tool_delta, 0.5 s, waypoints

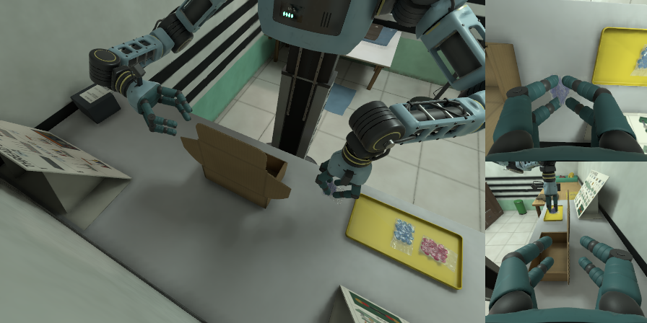R -160 412 412, 82 34 -46, -49 1 -87, 39, tips 18 -28 131, 19 28 131, -19 28 131, -19 -28 132. L 227 520 279, 0 100 0, 89 0 -45, 2, tips 19 2 127, 19 -16 129, -19 -12 127, -19 7 125. Base. Camera 653, -1 82 57, 100 1 0

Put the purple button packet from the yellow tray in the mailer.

R500500499500500500501t500500500i500501500m500500500r500500500 L504266490500500506498t500493497i500510496m500508496r500491495 B500500500
